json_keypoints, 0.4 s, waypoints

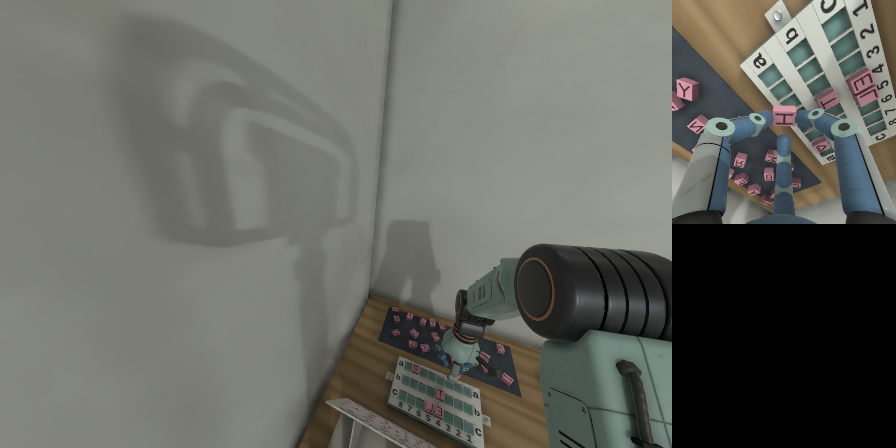R 446 -168 66, 0 0 -100, 9 100 0, 28, tips 0 -22 146, 19 12 146, -18 10 145. Base. Camera 65 203 742, 90 -7 -44, -7 -100 0
{"arm": {"points": [446.4, -167.3, 186.1, 444.3, -191.4, 66.2, 448.7, -144.1, 66.0], "thumb": [0.0, -22.0, 146.2], "index": [19.2, 11.8, 146.3], "middle": [-17.9, 10.3, 145.0]}, "base": [0.0, 0.0, 0.000]}

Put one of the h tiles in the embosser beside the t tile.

{"arm": {"points": [423.8, -95.9, 174.6, 433.1, -115.5, 54.6, 413.5, -76.4, 54.7], "thumb": [0.0, -19.8, 145.5], "index": [17.1, 9.0, 145.2], "middle": [-18.2, 11.0, 145.0]}}
